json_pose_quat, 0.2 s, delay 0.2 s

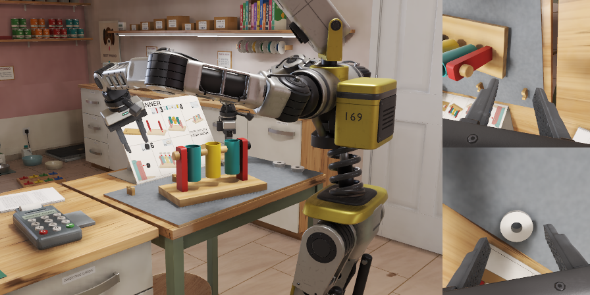R 568 -299 928, 0 0 -100, -63 78 0, 70. L 489 287 1080, 1 -42 -91, 50 79 -36, 46. Base. Camera -492 1272 1390, 56 -80 -23, -82 -57 -1
{"right": {"position": [0.568, -0.299, 0.928], "rotation": [0.002, 0.335, -0.942, -0.001], "gripper": 0.070}, "left": {"position": [0.489, 0.287, 1.080], "rotation": [0.059, 0.251, 0.944, -0.207], "gripper": 0.046}, "base": [0.000, 0.000, 0.000]}

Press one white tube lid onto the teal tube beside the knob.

{"right": {"position": [0.568, -0.299, 0.890], "rotation": [0.001, 0.339, -0.941, 0.000]}}
